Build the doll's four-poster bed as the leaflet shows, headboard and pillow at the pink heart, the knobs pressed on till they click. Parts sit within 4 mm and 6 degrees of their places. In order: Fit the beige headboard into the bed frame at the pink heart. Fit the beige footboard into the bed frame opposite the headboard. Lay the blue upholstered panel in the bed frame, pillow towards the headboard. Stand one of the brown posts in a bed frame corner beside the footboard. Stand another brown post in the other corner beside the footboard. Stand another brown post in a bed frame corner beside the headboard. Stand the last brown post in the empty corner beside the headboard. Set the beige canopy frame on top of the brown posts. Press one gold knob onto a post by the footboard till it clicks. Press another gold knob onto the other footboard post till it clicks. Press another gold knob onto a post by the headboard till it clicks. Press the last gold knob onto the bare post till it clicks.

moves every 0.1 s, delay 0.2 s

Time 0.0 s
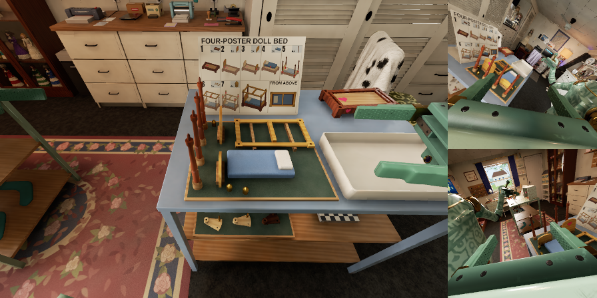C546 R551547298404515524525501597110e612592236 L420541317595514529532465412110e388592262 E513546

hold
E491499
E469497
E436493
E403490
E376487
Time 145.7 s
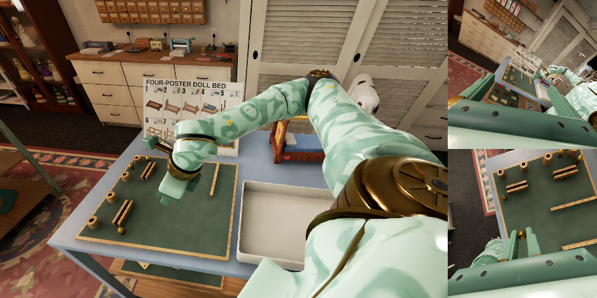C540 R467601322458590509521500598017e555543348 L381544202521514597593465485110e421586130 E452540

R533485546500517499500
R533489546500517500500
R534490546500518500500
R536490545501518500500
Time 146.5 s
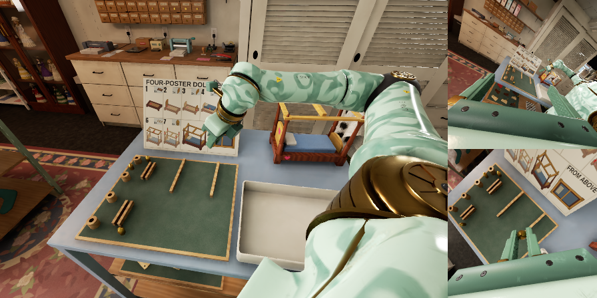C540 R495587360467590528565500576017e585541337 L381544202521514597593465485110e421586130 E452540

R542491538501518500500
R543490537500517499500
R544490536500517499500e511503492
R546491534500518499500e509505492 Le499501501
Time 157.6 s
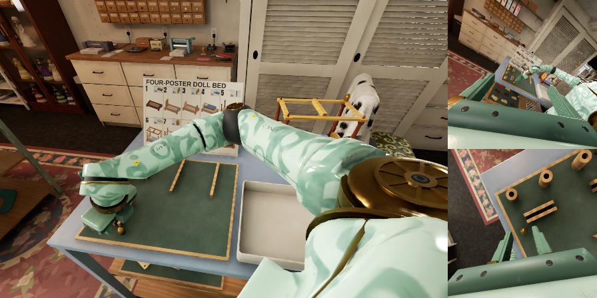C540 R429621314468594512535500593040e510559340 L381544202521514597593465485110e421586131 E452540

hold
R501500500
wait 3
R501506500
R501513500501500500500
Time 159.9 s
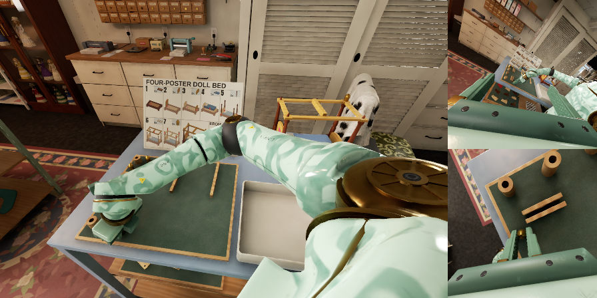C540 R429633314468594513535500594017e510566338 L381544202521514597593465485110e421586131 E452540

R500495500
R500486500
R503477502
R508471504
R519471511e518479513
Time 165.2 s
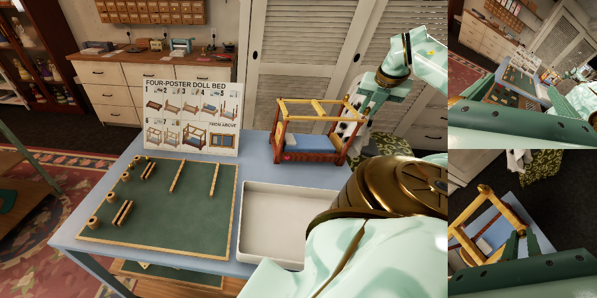C540 R619578386519593531583501445017e616541299 L381545202521514597593465485110e421586131 E452540

R500505500
R500505500
R500506500
R500506499
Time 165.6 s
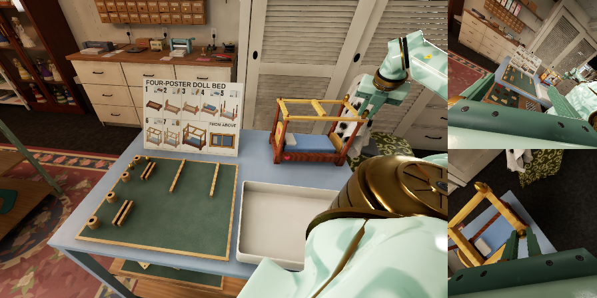C540 R619580386519593531583501445017e616542298 L381545202521514597593465485110e421586131 E452540

R500505499
R501507500
R502510501
R502512501
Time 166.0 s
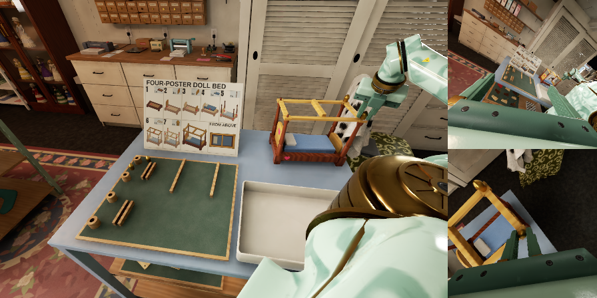C540 R619581386519593532583501445017e616543298 L381545202521514597593465485110e421586131 E452540

R502512500
R501501501500500500500
R502501502499500500500
hold
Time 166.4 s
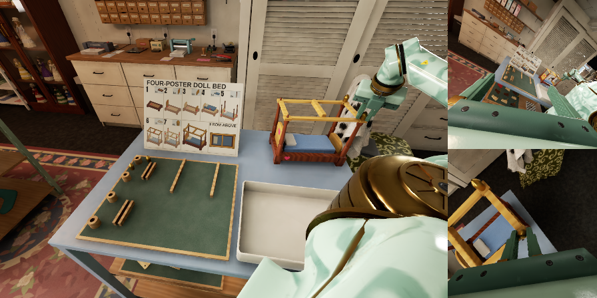C540 R619582386520593532583501445017e616544298 L381545202521514597593465485110e421586131 E452540

hold
hold
R501501500
hold
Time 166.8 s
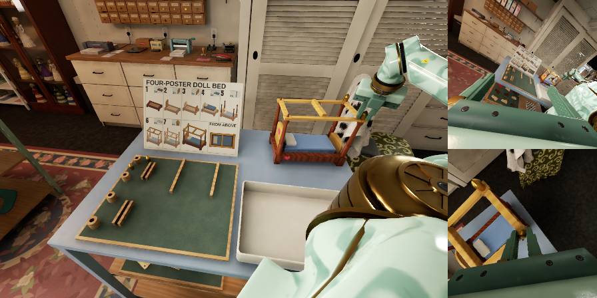C540 R619582386520593532584501445017e616543298 L381545202521514597593465485110e421586131 E452540

R500500500
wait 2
R501500500
R501500500500500500523
hold
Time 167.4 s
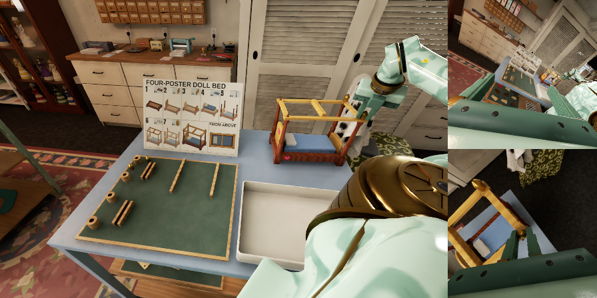C540 R619582386519593532584501445017e616543298 L381545202521514597593465485110e421586131 E452540

hold
hold
R500499500
R500492499
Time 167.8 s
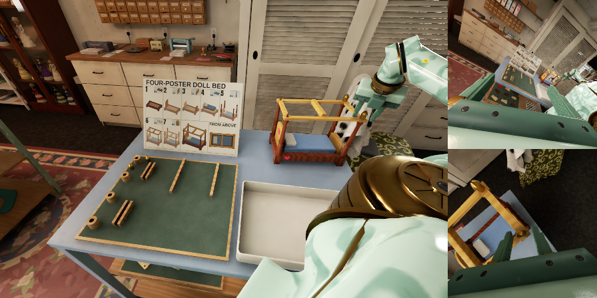C540 R619582386519593532584501445040e616543298 L381545202521514597593465485110e421586131 E452540

R499483499499501500500
R492475497
R481471496
R466481494500498500500
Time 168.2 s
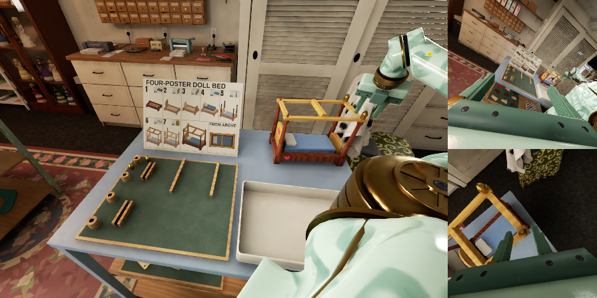C540 R619579386520593531583501445040e616541298 L381545202521514597593465485110e421586131 E452540

R453496491500496500500e499502503
R448505490500492501500
R447509491500488501500
R446510491500485500500
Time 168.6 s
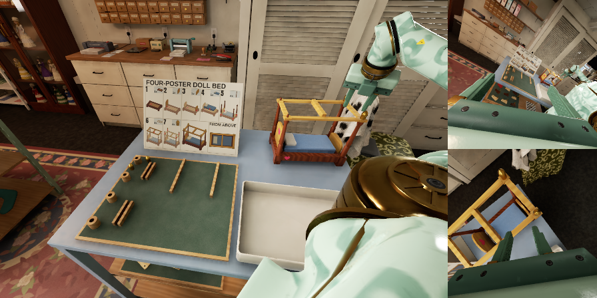C540 R602571383519593532585501448040e615538299 L381545202521514597593465485110e421586131 E452540

R446510492500483500500
R446510493499481501500e495505512
R446509494499481501500e493507516
R446509494500481501500e491505518
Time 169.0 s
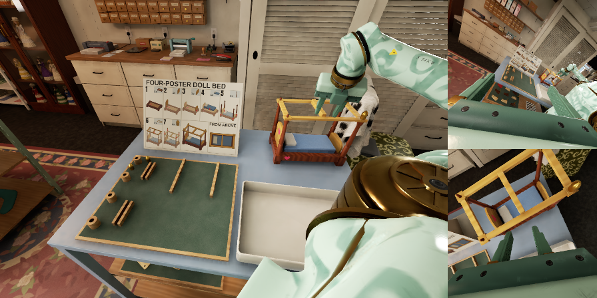C540 R579576379511593535595501469040e614539302 L381545202521514597593465485110e421586131 E452540

R446509494500481501500e489503520
R446510495500481500500e487503523
R446509497500481500500
R446509497500481501500
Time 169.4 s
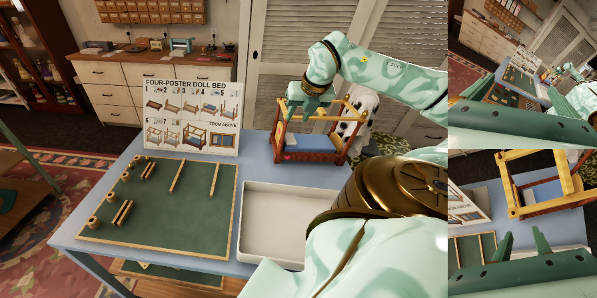C540 R556579377501593537600501496040e611540309 L381544202521514597593465485110e421586131 E452540

R447510497500481501500
R447509499500482501500
R446509501500482501500
R446509502501481501500
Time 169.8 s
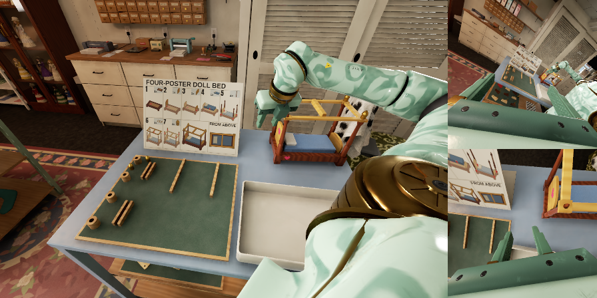C540 R533584376490593535597501524040e602541321 L381544202521514597593465485110e421586131 E452540

R446509503501481501500
R447509504500481500500
R448509506500481500500
R448509508501482501500e463500521
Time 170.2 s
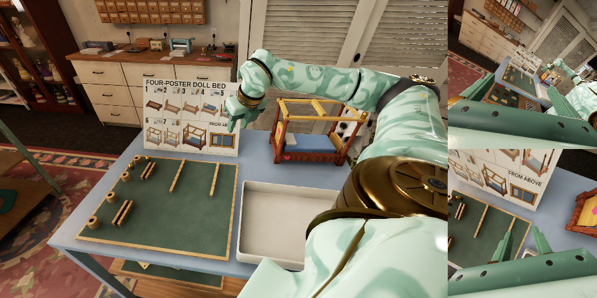C540 R509588377481593531587501550040e589541334 L381544202521514597593465485110e421586131 E452540

R448509509501482501500
R448508510501481501500
R448510511501481501500
R449512511501482501500
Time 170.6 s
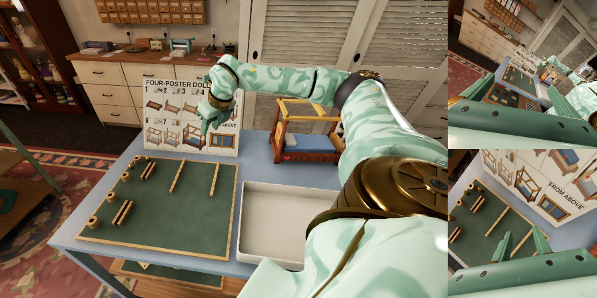C540 R487592380473593525569501572040e572542343 L381545202521514597593465485110e421586131 E452540

R451515510501482501500
R454522510501485501500
R457529509501488501500
R466536507501492501500
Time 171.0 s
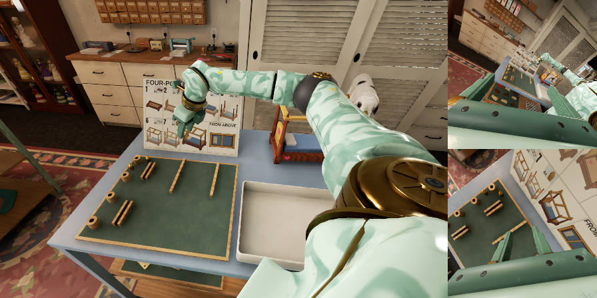C540 R467597384467593518550501587040e553545349 L381545202521514597593465485110e421586131 E452540

R477539506501495500500
R488533504
R495523502
R500512501
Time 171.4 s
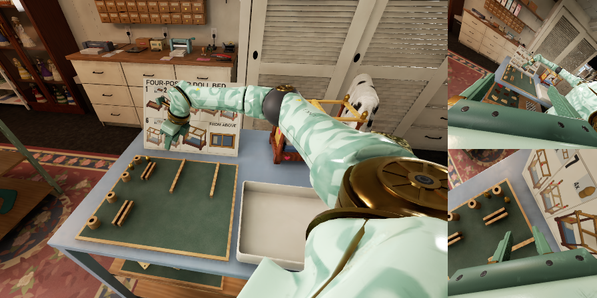C540 R452614387465593513537501593040e536552348 L381545202521514597593465485110e421586131 E452540

hold
hold
hold
hold
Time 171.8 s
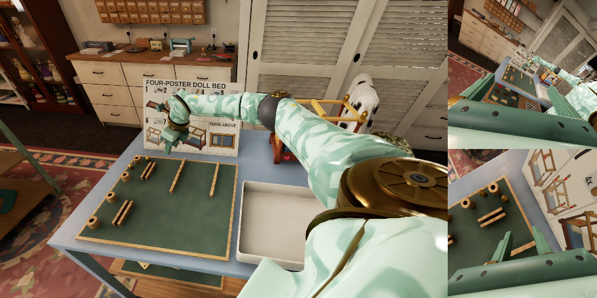C540 R451619388465593513537501593040e533555348 L381545202521514597593465485110e421586131 E452540

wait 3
B501501500
B505504500
B511508500
R499500500 B516513500
B520516500
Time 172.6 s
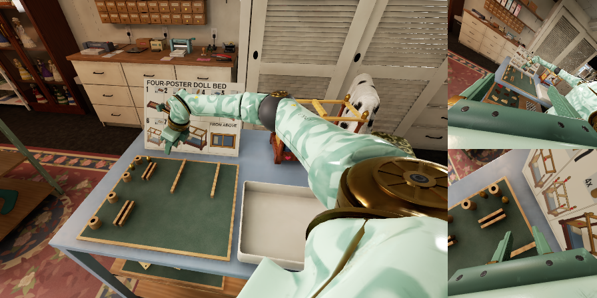C540 R451619388465593514537501593040e534555348 L381544202521514597593465485110e421586131 E452540

B523518500
B524520499
B524519499
B522517500
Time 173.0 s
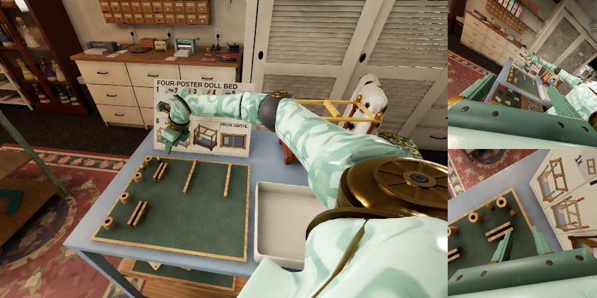C540 R451619388465593514537501593040e535555348 L381545202521514597593465485110e422586131 E452540

B519515500
B514512500
B508507500
hold
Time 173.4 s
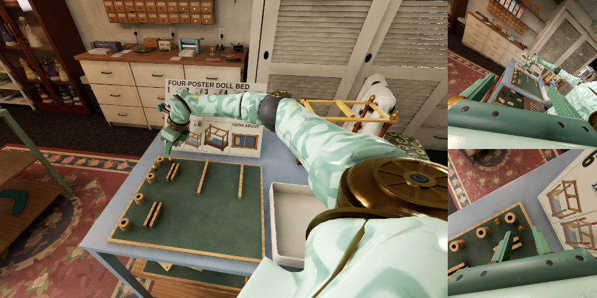C540 R451619388465593514537501593040e535555348 L381545202521514597593465485110e422586131 E452540

hold
hold
R500500500
hold
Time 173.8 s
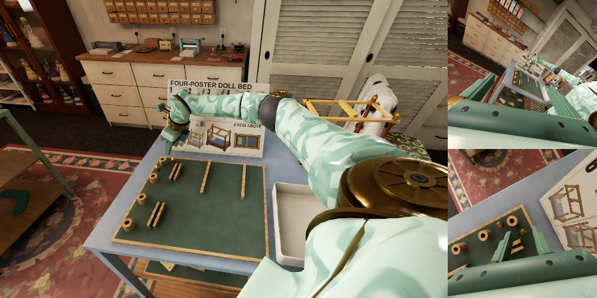C540 R451619388465593514537501593040e533555348 L381545202521514597593465485110e421586131 E452540

hold
R500506499
R499513498
R499520498
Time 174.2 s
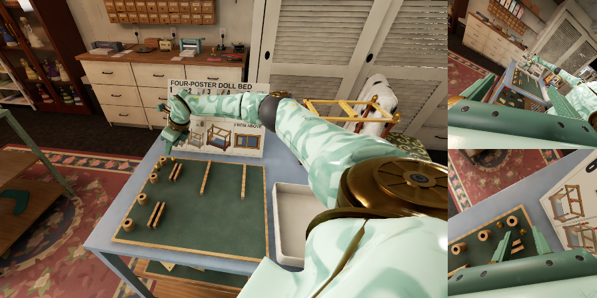C540 R451619388465593514537501593040e534555348 L381545202521514597593465485110e421586131 E452540

R500523498501500500500
R500520499
R500516500
R500513500
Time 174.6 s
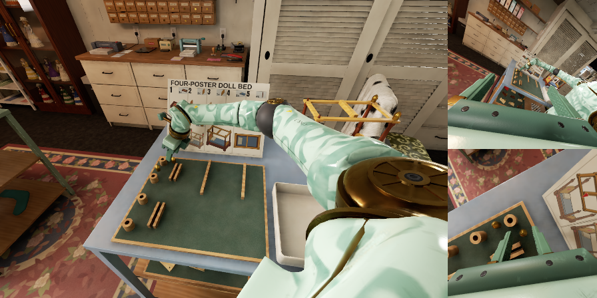C540 R451628387465593514537500593040e532559347 L381545202521514597593465485110e421586131 E452540

R500511499
hold
R500501500
hold
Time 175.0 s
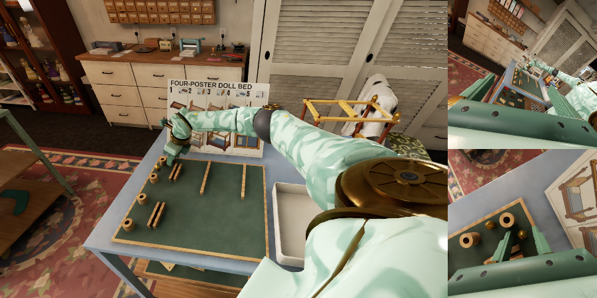C540 R451633387465593514537500593040e531562346 L381545202521514597593465485110e421586131 E452540

hold
R501499500500500500460
hold
hold
R500500499
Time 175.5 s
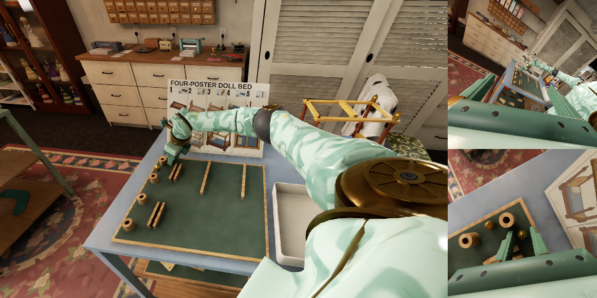C540 R451633387465593514537500593019e531563346 L381545202521514597593465485110e421586131 E452540

R500499499
R500491500
R501482500
R506474501
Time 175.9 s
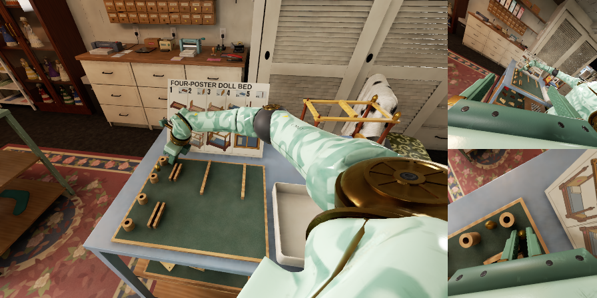C540 R451633387465593514537500593017e531563346 L381545202521514597593465485110e421586131 E452540

R513470503
R527469507500501500500
R540472510499504500500
R548476512499509500500
